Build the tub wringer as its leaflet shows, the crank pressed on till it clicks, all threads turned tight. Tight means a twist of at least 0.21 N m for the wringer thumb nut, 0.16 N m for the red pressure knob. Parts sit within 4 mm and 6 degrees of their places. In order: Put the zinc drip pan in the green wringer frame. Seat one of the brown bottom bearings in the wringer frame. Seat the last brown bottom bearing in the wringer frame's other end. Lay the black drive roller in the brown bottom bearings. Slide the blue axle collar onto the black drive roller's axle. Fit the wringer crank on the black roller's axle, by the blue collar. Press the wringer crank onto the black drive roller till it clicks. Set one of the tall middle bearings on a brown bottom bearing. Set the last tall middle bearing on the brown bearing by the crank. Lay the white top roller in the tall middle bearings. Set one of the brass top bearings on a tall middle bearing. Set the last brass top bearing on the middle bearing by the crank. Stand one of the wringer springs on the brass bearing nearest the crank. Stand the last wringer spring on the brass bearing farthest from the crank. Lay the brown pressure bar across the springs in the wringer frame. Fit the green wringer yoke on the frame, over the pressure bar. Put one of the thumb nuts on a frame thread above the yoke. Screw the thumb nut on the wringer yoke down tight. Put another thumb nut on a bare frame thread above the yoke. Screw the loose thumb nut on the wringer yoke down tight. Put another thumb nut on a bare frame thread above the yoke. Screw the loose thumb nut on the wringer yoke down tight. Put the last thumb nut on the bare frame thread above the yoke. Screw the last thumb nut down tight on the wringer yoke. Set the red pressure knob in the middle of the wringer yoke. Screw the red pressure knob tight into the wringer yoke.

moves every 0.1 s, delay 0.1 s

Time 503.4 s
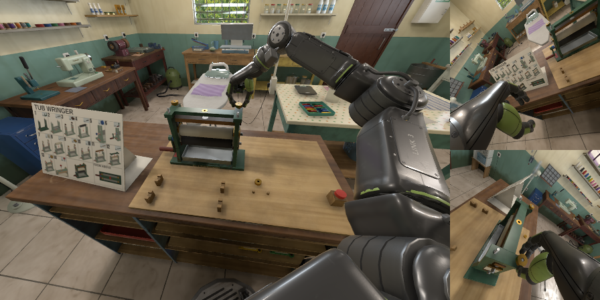C543 R510561380500600499404501527022t515529624i524566625m506565625r490540566l479539559e579533321 L387546270501600499514499401040t514480624i524426626m507425625r490460566l478460559e367542190 E477542

R501498497500541500500t503527489i498484495m499488495r500500497l501500497e516488488
R501498498501548500500t504527490r500500497l501501498
R500499498500548500500t505525491l501501498
R499499498500549500500t505523492i497485496m500490496r500500497l500500498
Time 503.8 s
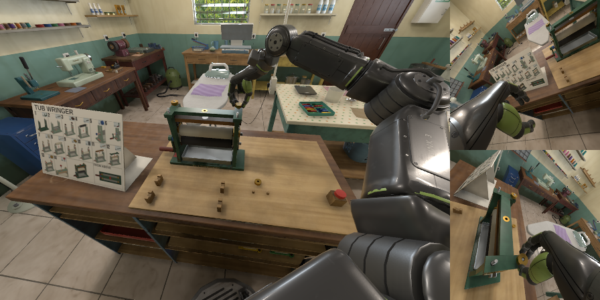C543 R510561380501600499428501569017t513532623i524566625m506563624r490540562l479539556e584530317 L387546270501600499514499401040t514480624i524426626m507425625r490460566l478460559e367542190 E477542

R499499499500551500500t505520493i497487496m500491497l500500498e482477501
R499499499500553500500t505518494i498488496m500493497r500501497l500500498
R499499500500556499500t505516495i499490497m500494498l500501498
R499500500500559499500t504514496i499491498m501495498e449479510
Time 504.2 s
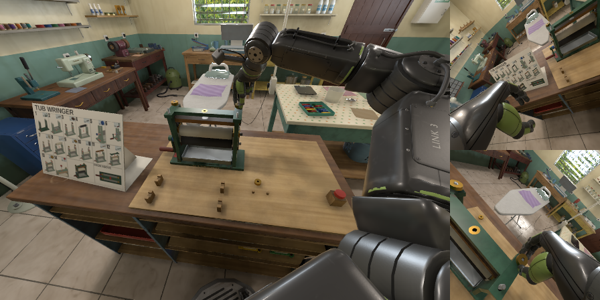C543 R510561380500600499495501600017t513531623i524565625m505563624r490540559l479540553e578522317 L387546271501600499514499401040t514480624i524426626m507425625r490460566l478460559e367542190 E477542

R499500501500560499500i498492498m501496499r499501499l500501499
R499500501500560499500t505513496i498493498l500501499
R499500501499560499500m500497499r500501499e437498507
R500500501499554499500t504509498i499496499m500498499
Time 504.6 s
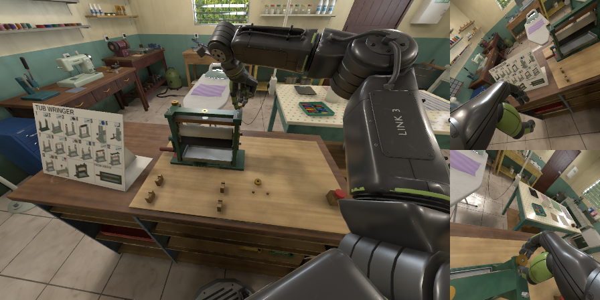C542 R510561380500600500573500568018t513530624i524564625m506563624r490541557l478541552e556516322 L387546271501600499514499401040t514480624i524426626m507425625r490460566l478460559e367542191 E477542

R500500501500533499500t501503500i500499500m500499500
R501500501500512500500t500499500i500501500m500501500r500499501l500499501
Rt501496500i500503500m500502500
Rt501496500i500505500m500504500
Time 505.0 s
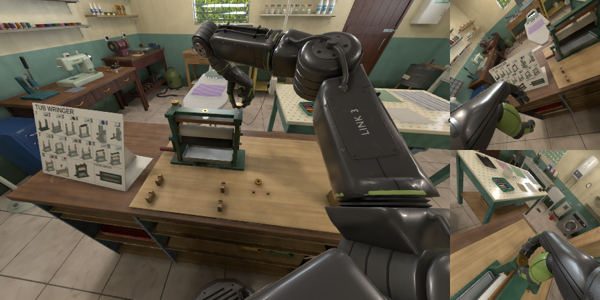C543 R510561380501600500597499523021t511529624i524565625m506565625r490541557l478541551e542517323 L387546271501600499514499401040t514480624i524426626m507425625r490460566l478460559e368542190 E477542

Rt501497500i500504500
Rm500501500
Rt501498500m500501500r500500503l501499502
R501499498500494500500t502499500m500501500r500500504l501498503
